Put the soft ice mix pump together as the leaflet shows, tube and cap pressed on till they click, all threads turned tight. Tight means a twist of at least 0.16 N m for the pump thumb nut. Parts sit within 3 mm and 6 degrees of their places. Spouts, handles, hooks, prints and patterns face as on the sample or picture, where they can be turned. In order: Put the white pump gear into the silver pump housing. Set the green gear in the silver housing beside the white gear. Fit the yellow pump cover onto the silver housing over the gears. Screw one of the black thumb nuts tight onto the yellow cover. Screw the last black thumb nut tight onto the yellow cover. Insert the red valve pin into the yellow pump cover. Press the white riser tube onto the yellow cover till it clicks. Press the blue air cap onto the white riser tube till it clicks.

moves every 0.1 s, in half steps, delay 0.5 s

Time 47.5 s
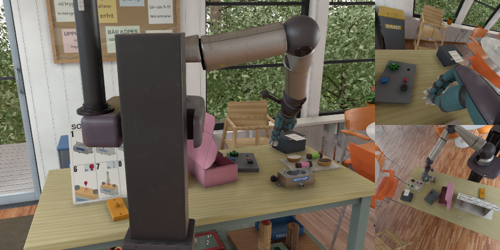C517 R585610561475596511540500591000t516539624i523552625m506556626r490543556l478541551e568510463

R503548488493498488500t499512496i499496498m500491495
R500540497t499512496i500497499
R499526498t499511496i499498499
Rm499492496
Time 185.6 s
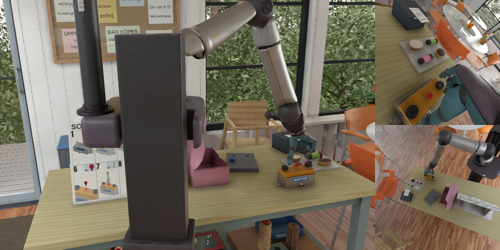C517 R601625541498600500576502565068t516491624i515604624m507544574r490540566l479539559e551492513

R438422534524524514500t500512500i500488500
R424418543528530516500t500513500i500490499
R415418544529532518500t500514500i500490500
R411422545529532518500t500513500i500488500
R407424544530532515500t500510500i500487500
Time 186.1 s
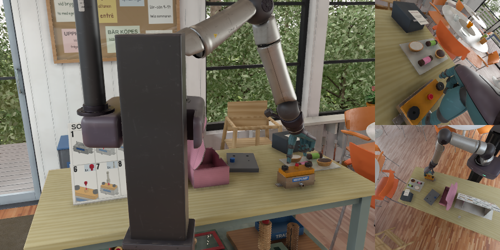C517 R600623542496600502578501563060t515497624i515600625m507544574r490540566l479539559e551489512

R401426543530532512500t500503500i500488500
R397428544529534510500t500501500i500495500
R394430543526536507500t500499500
R391434543525536506500t500504499i500496499
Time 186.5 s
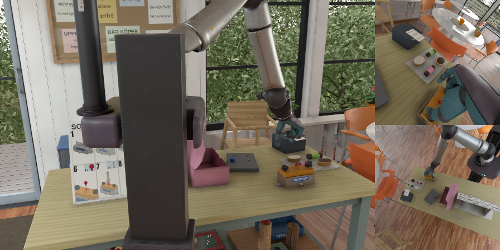C517 R590611549490598516586500552040t515511624i515587625m507544574r490540566l479539559e543477510

R390436544524534504500t500502500i500498500
R388440543522534503500t500504499i500495499
R386442543520534502500t500499500i500501500
R382446541516534500500t500500501i500501500
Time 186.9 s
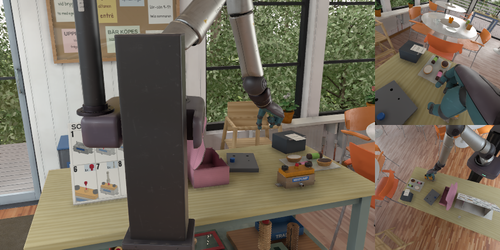C517 R571596559487592538595500531022t515521625i515572626m507544574r490540566l479539559e531466513

R379450540514534499500t500499501i500501501
R377454542512534498500
R376458540510534500500
R375462538507534499500
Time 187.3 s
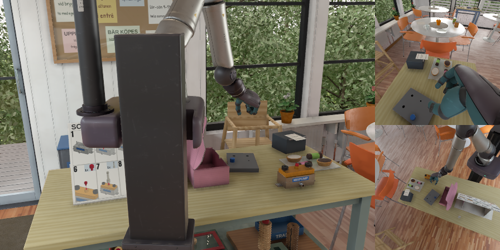C517 R552584567495584553599500510019t515523624i515570625m507544574r490540566l479539559e511458518

R372470535504532502500
R369476535501530502500
R369482535501530502500
R368490533498528501500
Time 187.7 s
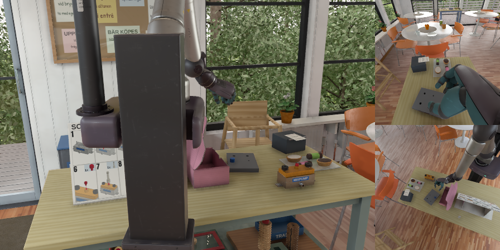C517 R532575575507579561600499490019t515523625i515570626m507544574r490540566l479539559e488453519

R367498529498528501500
R368508526498526501500
R371518524497526502500
R374532521498524504500
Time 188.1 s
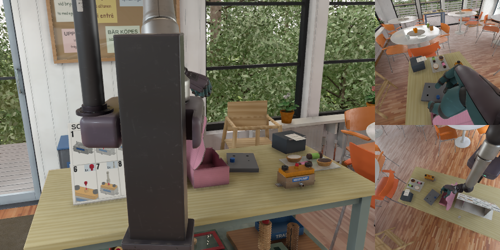C517 R510569582519577561596499471019t515523625i515570626m507544574r490540566l479539559e475452518

R378546518498524504500
R385562513497522502500
R395578507497522502500
R407592502497520502500
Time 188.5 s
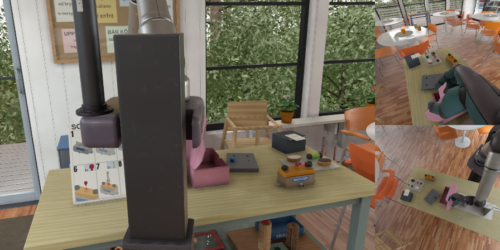C517 R489568587528577557590499457019t515523625i515570626m507544574r490540566l479539559e466458524

R422604495500518503500
R435612493500516503500e445610536
R452620487500516503500e451612531
R465624485500514503500e460612527
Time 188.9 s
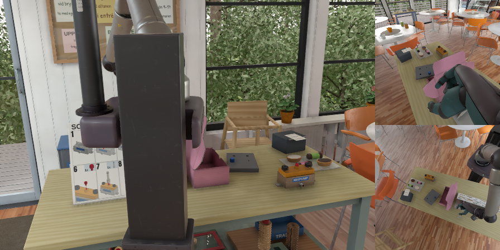C517 R465575591536579550582500442019t515523625i515570626m507544574r490540566l479539559e456470533

R481628482500514503500e470612524
R492630481498512504500
R505626481497510502500
R513618482498508504500
